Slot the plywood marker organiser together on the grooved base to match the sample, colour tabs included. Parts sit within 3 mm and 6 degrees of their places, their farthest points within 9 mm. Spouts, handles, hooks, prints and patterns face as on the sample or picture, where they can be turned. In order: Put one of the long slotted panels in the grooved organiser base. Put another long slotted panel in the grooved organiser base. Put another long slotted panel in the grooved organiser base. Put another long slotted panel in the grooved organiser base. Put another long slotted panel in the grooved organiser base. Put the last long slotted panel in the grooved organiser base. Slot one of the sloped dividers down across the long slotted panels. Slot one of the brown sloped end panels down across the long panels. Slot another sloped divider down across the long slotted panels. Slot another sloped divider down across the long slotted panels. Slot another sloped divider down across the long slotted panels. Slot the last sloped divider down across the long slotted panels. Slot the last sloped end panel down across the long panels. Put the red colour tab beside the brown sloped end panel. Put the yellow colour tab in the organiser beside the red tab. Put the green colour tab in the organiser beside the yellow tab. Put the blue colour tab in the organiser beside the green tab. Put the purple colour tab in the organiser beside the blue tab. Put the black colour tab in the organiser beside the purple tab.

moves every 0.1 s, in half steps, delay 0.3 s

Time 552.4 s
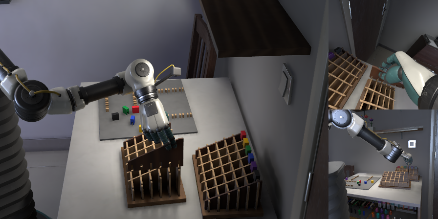C532 R503715546534594497509493401000t515539624i524553626m507554625r490543556l478542551e406681552

R496498502
R494502500502502500500
R494506500
R496506500
R498508500
R498508502
R498508502
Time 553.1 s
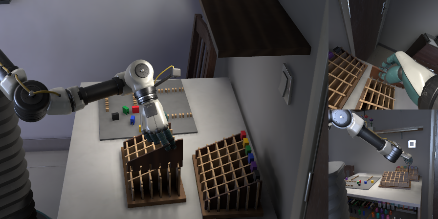C532 R503717546534594497508494401000t515539624i524553626m507554625r490543556l478542551e406682552

R498508502
R498510502
R498510502
R498512500
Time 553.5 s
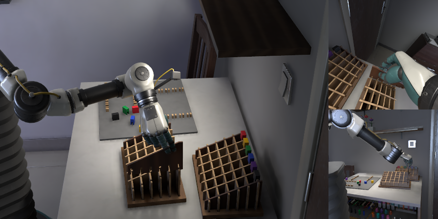C532 R503719546534594497508494401000t515539624i524553626m507554625r490543556l478542551e405683553

R498512500
R498512502
R498512502
R498512502
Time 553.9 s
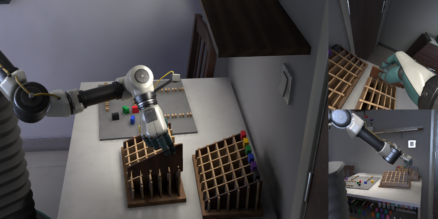C532 R503721545534594497508494401000t515539624i524553626m507554625r490543556l478542551e405684553

R498512502t502516494
R498508502
R498496502
R500496500
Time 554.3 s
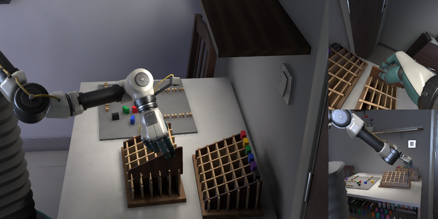C532 R503724546534594497508494401000t515539624i524553626m507554625r490543556l478542551e405685554

hold
hold
hold
hold
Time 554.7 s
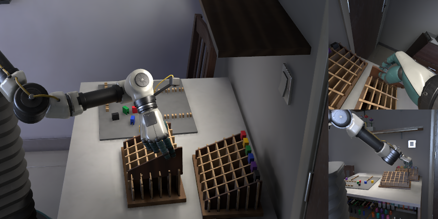C532 R503724545534594497508494401000t515539624i524553626m507554625r490543556l478542551e405685554

R498488504
R500480504498502500500
R500480504
hold
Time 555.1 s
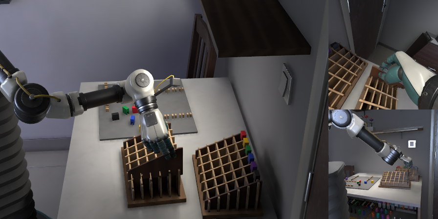C532 R503724546534594497508494401000t515539624i524553626m507554625r490543556l478542551e405685554

hold
hold
hold
hold
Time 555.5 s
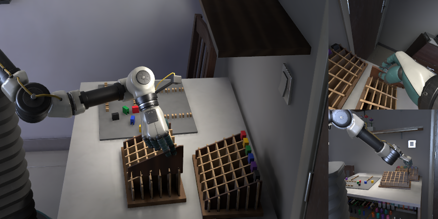C532 R503722546534594496507494400000t515539624i524553626m507554625r490543556l478542551e405685555

hold
R496494500502500500500
R496494500504498498500
R496496500504498496500
R496500500
R496504500
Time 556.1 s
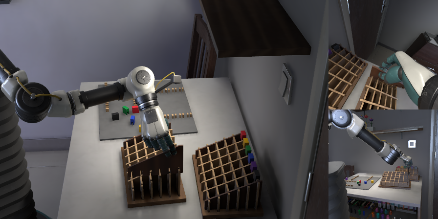C532 R503722546534594498508495400000t515539624i524553626m507554625r490543556l478542551e405684554

R498508502t503516494i498492497m498490495
R498512502
R498514502
R498512502
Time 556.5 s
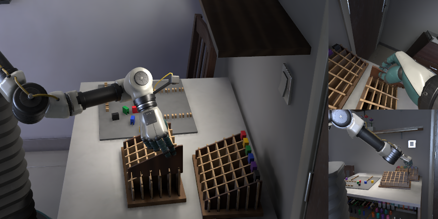C532 R503722546535593499508495400000t515539624i524553626m507554625r490543556l478542551e404684553

hold
hold
hold
hold
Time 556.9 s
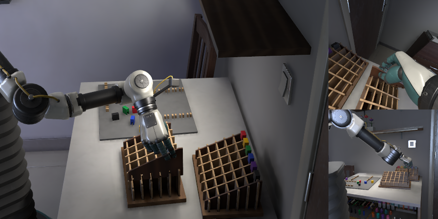C532 R503725546535594499508496400000t515539624i524553626m506554625r490543556l478542551e404685554

R498504500
R498508500
R498510502
R498510502
R498510502
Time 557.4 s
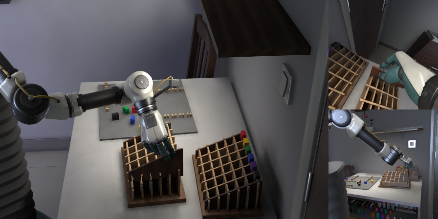C532 R503726546535594499508496400000t515539624i524553626m506554625r490543556l478542551e404686554

R498512502
R498512502
R498512502
R498512502
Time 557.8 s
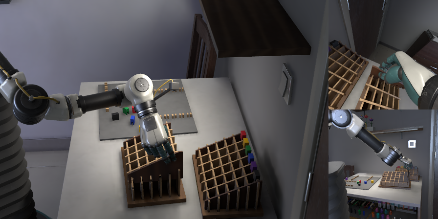C532 R503728546535594499508496400000t515539624i524553626m506554625r490543556l478542551e404687555

R498512502
R498496502
hold
hold
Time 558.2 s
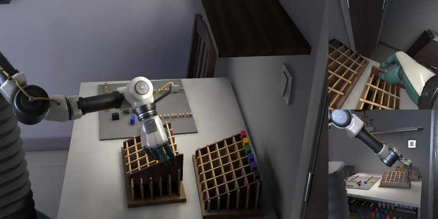C532 R503730546536593499508495400000t516539624i524553626m506554625r490543556l478542551e404688556

hold
hold
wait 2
R496492500502498498500
R494488498502496494500t501516494m499491495
